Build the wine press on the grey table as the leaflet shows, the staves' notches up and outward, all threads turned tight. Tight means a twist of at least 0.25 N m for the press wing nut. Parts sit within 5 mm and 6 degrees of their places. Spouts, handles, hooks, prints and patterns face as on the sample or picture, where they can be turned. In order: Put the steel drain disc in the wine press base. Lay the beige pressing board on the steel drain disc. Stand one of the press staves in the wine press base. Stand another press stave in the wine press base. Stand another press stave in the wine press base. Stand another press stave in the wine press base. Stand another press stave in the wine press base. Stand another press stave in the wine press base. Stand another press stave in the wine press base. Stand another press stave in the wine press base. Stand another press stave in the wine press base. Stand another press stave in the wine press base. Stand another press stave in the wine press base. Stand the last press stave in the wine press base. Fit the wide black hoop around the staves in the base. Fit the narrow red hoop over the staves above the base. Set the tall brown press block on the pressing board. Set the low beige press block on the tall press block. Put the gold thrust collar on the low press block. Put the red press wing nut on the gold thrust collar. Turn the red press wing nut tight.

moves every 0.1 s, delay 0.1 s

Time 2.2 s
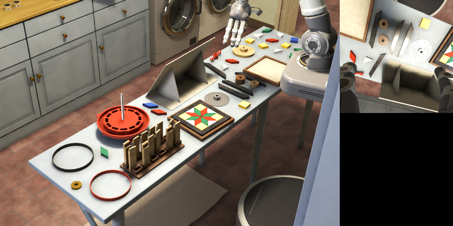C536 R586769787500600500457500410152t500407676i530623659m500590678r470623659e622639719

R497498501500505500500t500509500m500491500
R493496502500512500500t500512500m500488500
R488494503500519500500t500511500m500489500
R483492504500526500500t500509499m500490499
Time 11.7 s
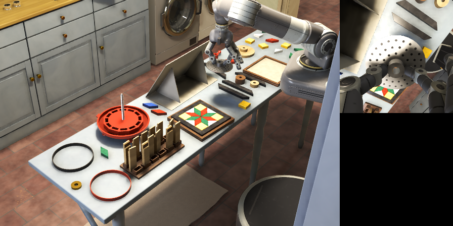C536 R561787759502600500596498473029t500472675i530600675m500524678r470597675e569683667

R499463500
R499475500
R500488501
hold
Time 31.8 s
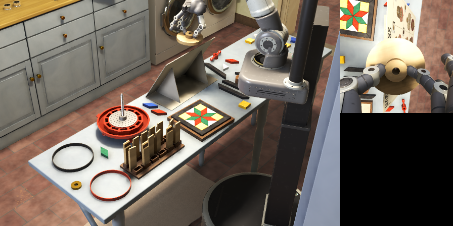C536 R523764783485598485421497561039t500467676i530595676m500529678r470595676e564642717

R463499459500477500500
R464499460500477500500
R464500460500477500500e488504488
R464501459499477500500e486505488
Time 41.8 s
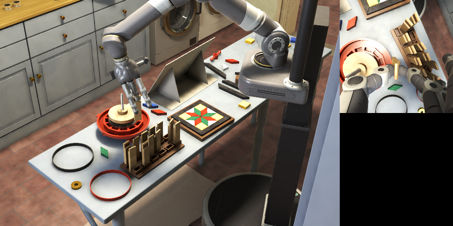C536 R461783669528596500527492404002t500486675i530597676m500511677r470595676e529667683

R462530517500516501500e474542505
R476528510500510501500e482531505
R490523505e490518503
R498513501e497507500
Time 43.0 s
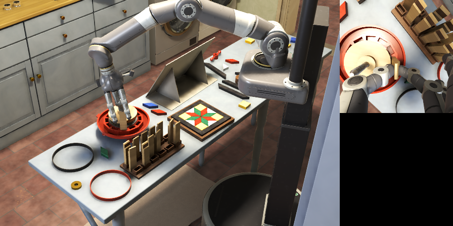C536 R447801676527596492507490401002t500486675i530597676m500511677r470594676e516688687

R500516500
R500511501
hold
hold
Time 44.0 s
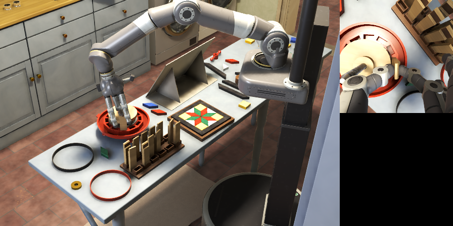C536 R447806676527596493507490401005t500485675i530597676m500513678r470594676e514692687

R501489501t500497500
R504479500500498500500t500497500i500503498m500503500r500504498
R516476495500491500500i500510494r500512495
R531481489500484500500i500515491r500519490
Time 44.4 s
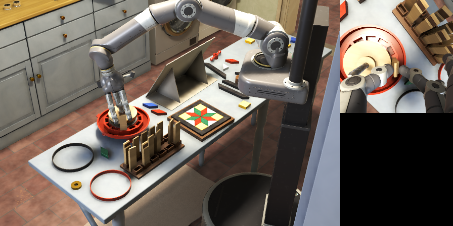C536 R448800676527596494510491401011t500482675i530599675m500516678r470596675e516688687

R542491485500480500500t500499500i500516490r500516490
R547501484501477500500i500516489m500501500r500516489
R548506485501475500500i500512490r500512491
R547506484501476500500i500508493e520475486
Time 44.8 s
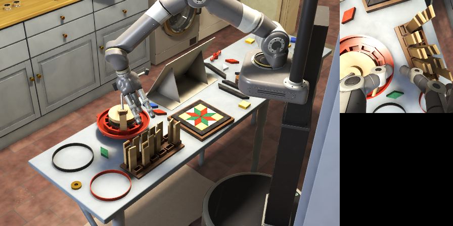C536 R467798670527596503541491409013t500481675i530618663m500517678r470617663e524673684

R546507485501477500500i500504496r500505495e518479485
R542510486500479499500r500504497e515485488
R529513491500485499500t500499501i500505496e507494492
R515514496500492500500i500505496
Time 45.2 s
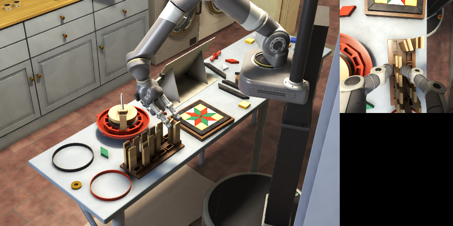C536 R486802664524596512569492428014t500481675i530620661m500517678r470625657e533663678

R505509499i500505496
R501503500500500499500i500502498
hold
R500500500
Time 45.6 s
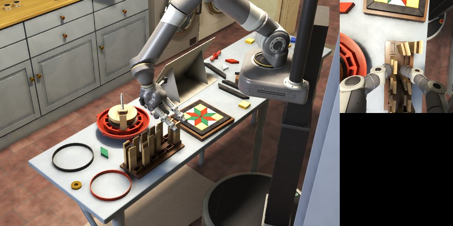C536 R488805663524596513572492431015t500480676i530624657m500517678r470625657e533664677

hold
hold
R500508500
R500516500
R500518500
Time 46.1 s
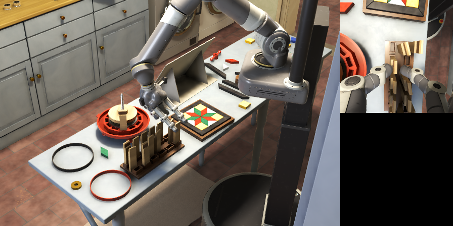C536 R488806663524596513572492431015t500480676i530625657m500517678r470625657e532665677

R500514499
R500507500
R500502500
hold
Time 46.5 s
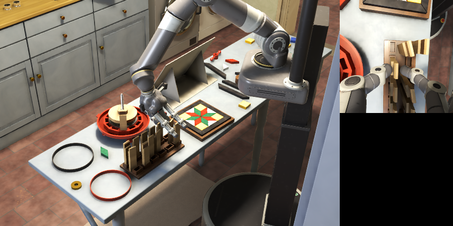C536 R488812663524596513572492431015t500480676i530625657m500517678r470625657e529668676

hold
Rt500505500m500496500
R500500500t500506500m500495500
Rt500506500m500495500
Rt500506500m500495500
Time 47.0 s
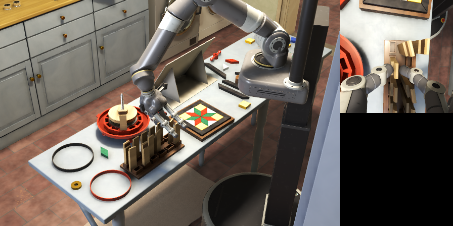C536 R488812663524596513572492431009t500483676i530625657m500515678r470625657e529668676

Rt500502499m500499499
Rt500506497i500497502m500490496r500498501
R500499500t500511494i500493506m500482491r500494505
R500488500t500515493i500493506m500476489r500492506
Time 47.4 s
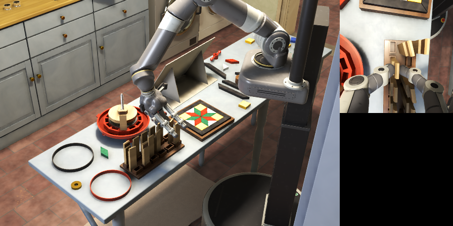C536 R488812663524596513572492431004t500486676i530623658m500513678r470623658e529668676

R500475501i500492506r500492506
R499461502500503500500i500492506r500492506
R498454504500508500500i500492506r500492505
R494464510500518500500i500492505r500492505
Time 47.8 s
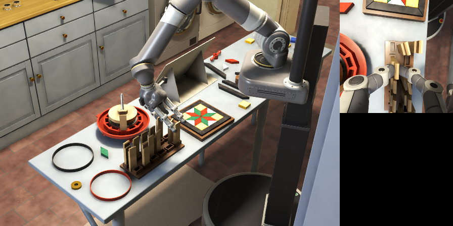C536 R488802663524596513571492430002t500487675i530614665m500512677r470615664e533662678

R490480516500528499500i500492505r500492505
R487492518500533499500i500492505r500492505e497501509
R487496518500534499500i500492505r500492505
R489496517500533500500i500492504r500492504
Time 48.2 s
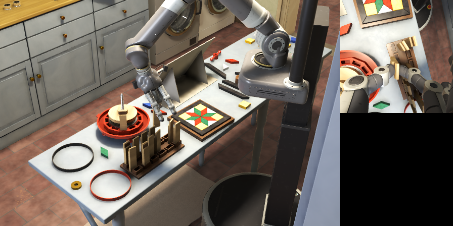C536 R484791669527596503540492409002t500487675i530605671m500512678r470606670e537658683

R489496518500533500500i500496502r500491504
R488496518500533500500i500497501
R488496518500533500500i500497501
R489496517500533500500
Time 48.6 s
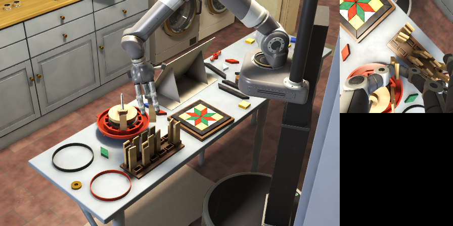C536 R479790676525596490489492401002t500487675i530598675m500512678r470596675e536658688

R490496518500533500500
R490496518500532501500e504496505
R490496518500533501500e505496503
R489496516500533500500e505496503
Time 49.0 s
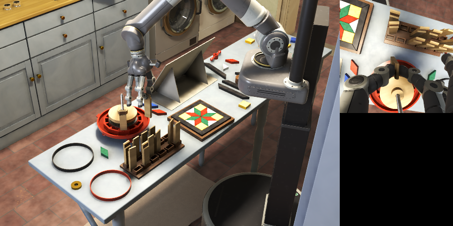C536 R473788684517596479442492419002t500487675i530595676m500512678r470595676e537657691

R489496517500533500500e504496503
R489496517500533501500e505495501
R490498516500532501500
R491509514500529500500
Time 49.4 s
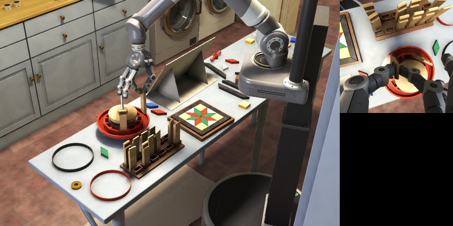C536 R468786691504596473410492458002t500487675i530595676m500512678r470595676e539655692

R493522512500524500500
R496526507500514501500
R499522502500504501500
R501513500
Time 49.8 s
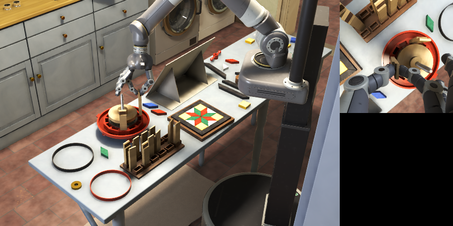C536 R465794696494596473401492492002t500487675i530595676m500512678r470595676e536658693

hold
hold
hold
hold
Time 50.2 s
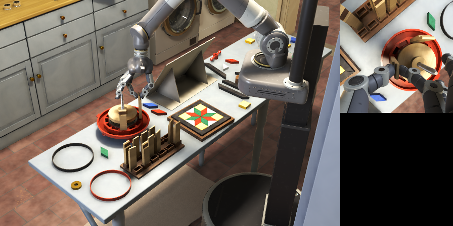C536 R465797696494596473401491492002t500487675i530595676m500512678r470595676e534660693

R498503501500499500500
R497507502
R497510502
R498511501
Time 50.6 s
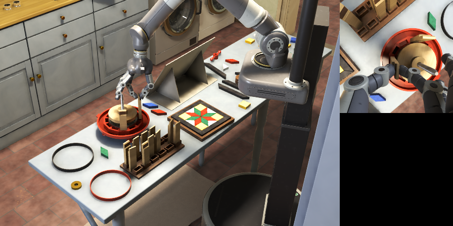C536 R464799697494596473401492491002t500487675i530595676m500512678r470595676e533661694

R500514500
R501516500
R500510500
hold
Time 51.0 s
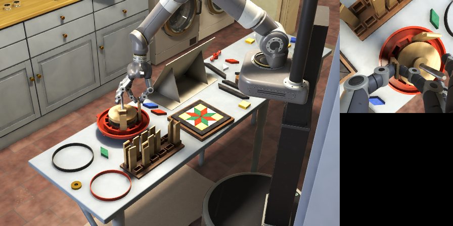C536 R464806697494596473401492491002t500487675i530595676m500512678r470595676e530665695

hold
hold
R500501501t500510495i500499500m500483492
Rt500504499i500499500m500494498
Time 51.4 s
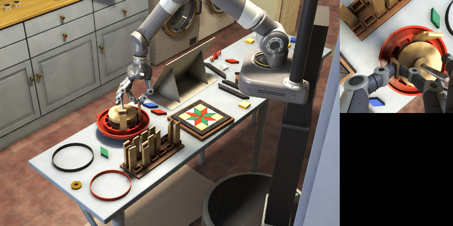C536 R464806697494596473401491491002t500487675i530595676m500512678r470595676e530665695

Rt500499500i500501500m500501500
R500497500t500498500i500501500m500502500
R500489500t500497500m500503500
R500479498t500496500m500503500
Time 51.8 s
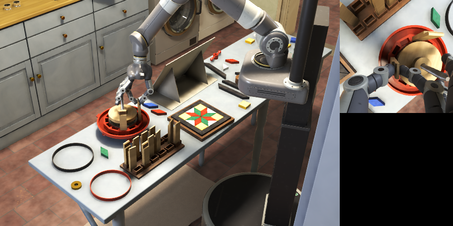C536 R464805697494596473401491491006t500485676i530596676m500514678r470595676e530665695

R499470489500503500500i500502499r500502499
R498468478500508499500i500514492m500502500r500514493e517483479
R496480464500512499500t500498500i500519489r500520489e512489471
R494494454500516499500i500519488m500501500r500517490
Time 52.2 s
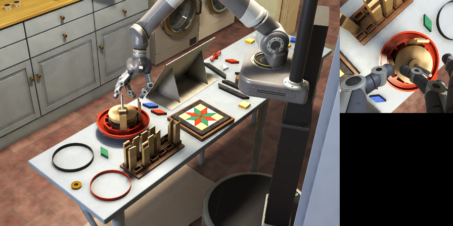C536 R463794692492596474400492497012t500481676i530599674m500517678r470598674e536658690

R493502452500517499500i500516489r500514490
R493502451500517499500i500511491r500511492
R494502451500517499500i500507494r500509493
R494502450500518499500r500506495
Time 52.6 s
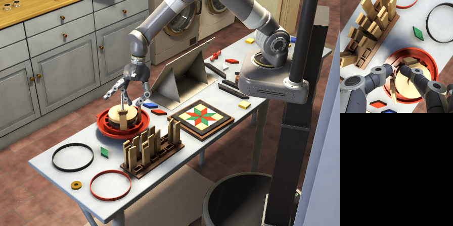C536 R460793671488596476403493523014t500480676i530622660m500517678r470618662e539657676

R494502451500518500500i500505496
R494502451500517500500i500505496
R493502452500517500500
R493503452499517500500e510515460
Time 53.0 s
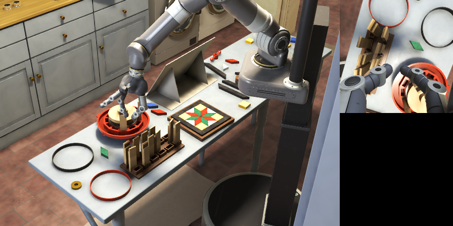C536 R457794649483597480412495548014t500480676i530622659m500517678r470624657e542660661

R495513458499515500500e506519463
R496522467500512500500e500522471
R497523482500507500500
R499519494
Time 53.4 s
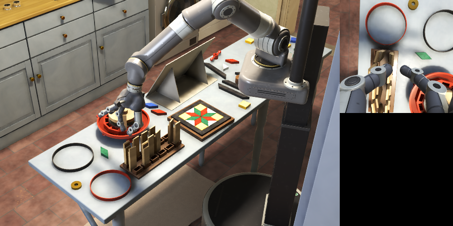C536 R455799631480597484426496567014t500480676i530625657m500517678r470624657e544668645

R500510500
R500503501
hold
hold
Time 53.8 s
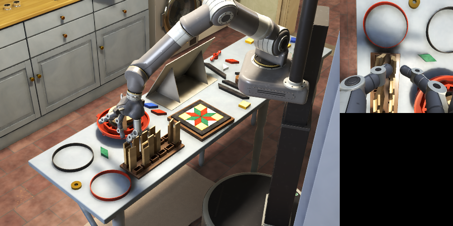C536 R455805629480597484427496568014t500480676i530625657m500517678r470624657e542672643

hold
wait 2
R500505500
R500509500
R500512500
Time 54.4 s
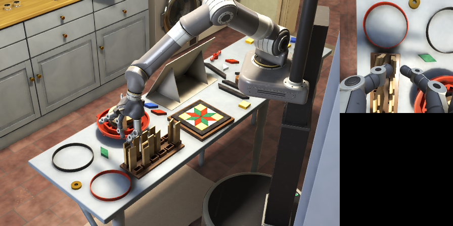C536 R455805629479597484427496568014t500480676i530625657m500517678r470624657e542672643

R501512500
R501512500
R500510500
hold
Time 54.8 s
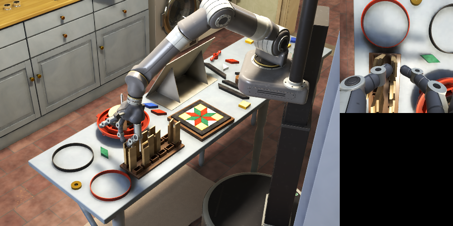C536 R455811629479597484427496568014t500480676i530625657m500517678r470624657e540675643

R500501500
hold
hold
R501501500501501501500t500505500m500495500
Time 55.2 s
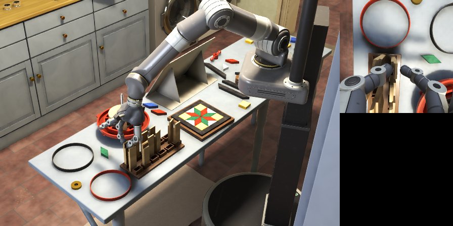C536 R455812629479597484427496568014t500480676i530625657m500517678r470624657e539676643

R502501499502501502500
Rt500505500m500495500
Rt500505500m500495500
Rt500501500m500499500
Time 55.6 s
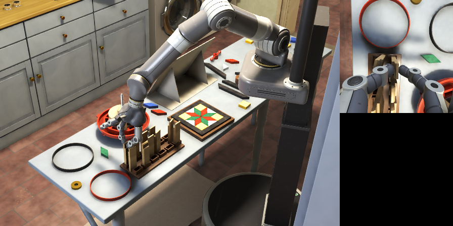C536 R455812629478596486427493569006t500484676i530625657m500513678r470624657e540676642

Rt500505498i500498501m500490496r500498502
R500498500t500511495i500495505m500482491r500494505
R500489500t500515493i500493506m500476488r500493506
R500477501i500492506m500478489r500492506
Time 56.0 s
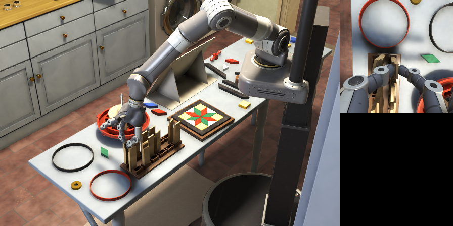C536 R455812629478596486427493568003t500486676i530622660m500511678r470621660e540676642

R499463503500502500500t500515493i500492506m500477489r500492506
R498454507500505500500i500492506r500492506
R495452514500511500500i500492505r500492505
R492455522500517500500t500514494i500492505r500492505
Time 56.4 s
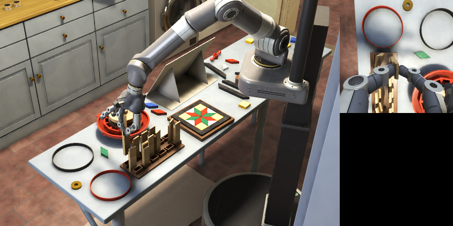C536 R454795631476596487432493573002t500486675i530612667m500511678r470612667e547668643

R488461531500523499500i500492505r500492505e514493493
R486468537500528499500i500492505r500492505
R484477539501531500500i500492505r500492504
R483483541501532500500i500495503r500493504
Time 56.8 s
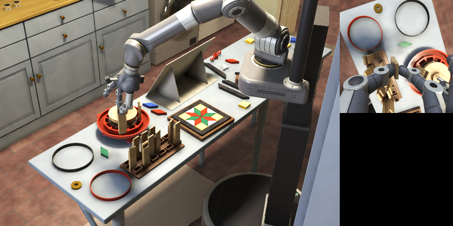C536 R449778646474596496463494593002t500486675i530602673m500511678r470602673e553663641

R484487541500532500500r500494503
R484489541500532500500
R484491542501531500500
R484496540501530500500
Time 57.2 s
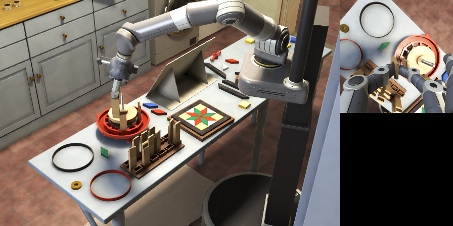C536 R442773664476597509512494599002t500486675i530599675m500511678r470596676e550670637

R488516531500524500500
R492536520500515500500
R496546509501507500500
R499546502
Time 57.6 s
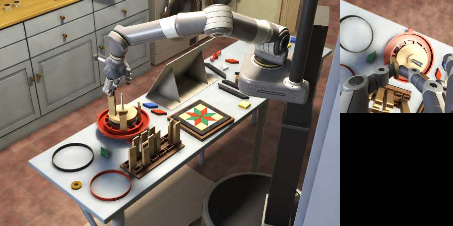C536 R437782676480597516542493590002t500486675i530599675m500511678r470595676e540681637

R501536500e493519495
R501525500e496513496
R501512500e499506498
hold
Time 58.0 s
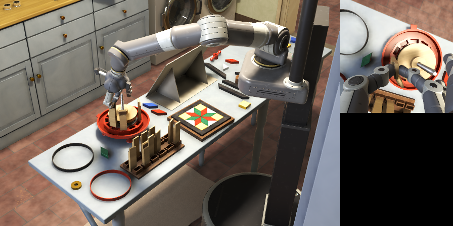C536 R437797676480597517543493590002t500486675i530599675m500511678r470595676e536690635

hold
hold
R502503501500499500500
R504507502
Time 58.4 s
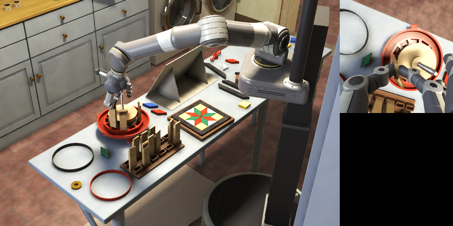C536 R437797677480596517542493590002t500486675i530599675m500511678r470595676e536690635

R503509502500499500500
R501511501
R500515500
R500516500
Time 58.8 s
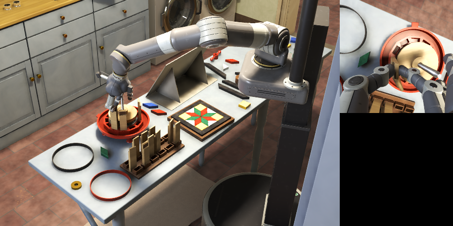C536 R438802677480597517541493591002t500486675i530599675m500511678r470595676e536691635

R500510501
R500503500
hold
hold
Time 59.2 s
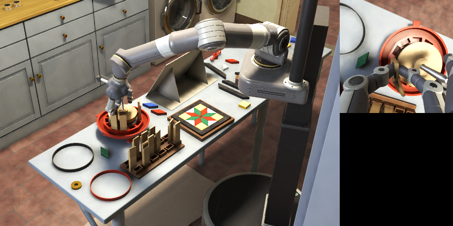C536 R438805677480597517541493591002t500486675i530599675m500511678r470595676e535694635

R500500500t500511495m500483492
Rt500504499m500494498
Rt500499500m500501500
R500498500t500498500m500502500
R501489500t500497500m500503500
R504479500t500496500m500503500
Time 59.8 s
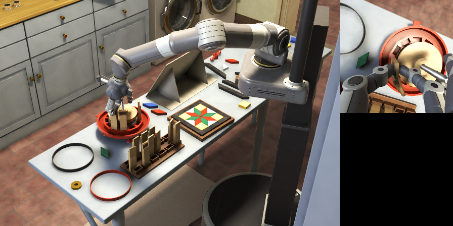C536 R438805677480597517541493591006t500484676i530599675m500514678r470595676e535694635

R516476498499500499500
R530480496498501497500i500512493m500502500r500513493
R541490493497501495500i500515491r500519489
R546500493497501495500t500499500i500515491m500501500r500523485
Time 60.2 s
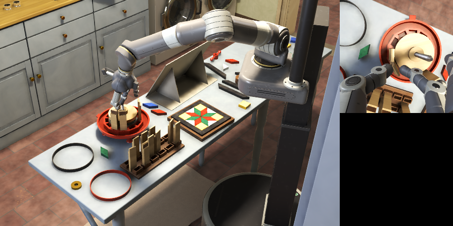C536 R447796676482597515542494591012t500481676i530604672m500517678r470601673e540685634

R548505493497501494500i500511492m500501500r500516489e521483492
R549505492497501494500i500507494r500511491
R548505492498500494500i500506495r500506495
R548505493497501494500r500504497
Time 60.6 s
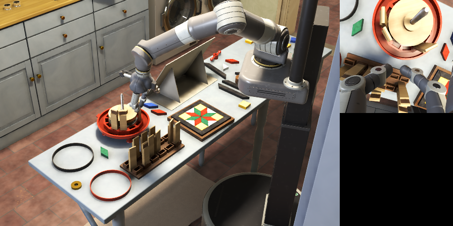C536 R469797672489599510542495590014t500480676i530615665m500517678r470621660e550676631

R548505493497501494500i500506495
R548506493497501494500r500501499
R546507493497501494500i500505496
R541509494498501495500i500505496
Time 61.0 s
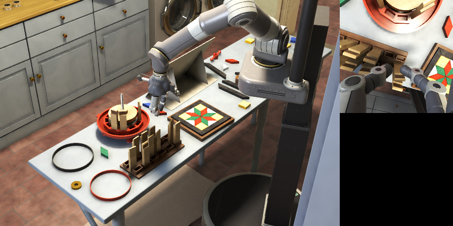C536 R490800669497600506543496590014t500480676i530619662m500518678r470624657e559668631

R528512496498500496500i500505496
R515514498i500503497
R505509500
hold
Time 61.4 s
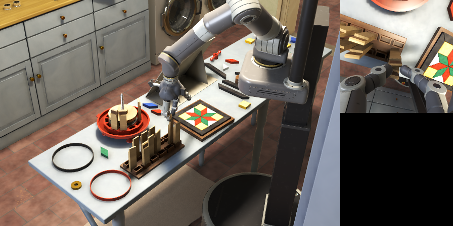C536 R501805667501600504543496590014t500480676i530623658m500518678r470624657e561665632

R501500500
hold
Rt500496500m500504500
Rt500488500m500512500
R500501500m500511500
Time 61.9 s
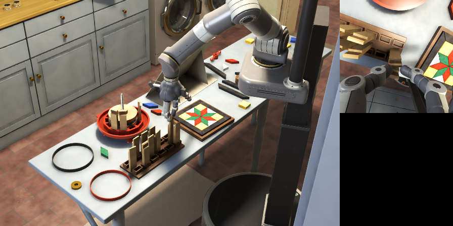C536 R501805667502600504543496590015t500480676i530624657m500518678r470624657e561666632

hold
R500502500
R500508500
R500513500
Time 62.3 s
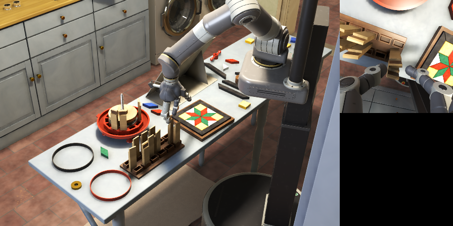C536 R501806667502600504543496590036t500469676i530624657m500529678r470624657e561666632

R500514500
R500513500e494510495
R501508501e497507496
hold
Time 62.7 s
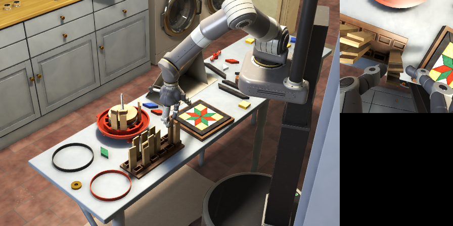C536 R501812667502600504543496590037t500469676i530624657m500529678r470624657e557670630

hold
hold
Rt500505500m500494500
R500501499
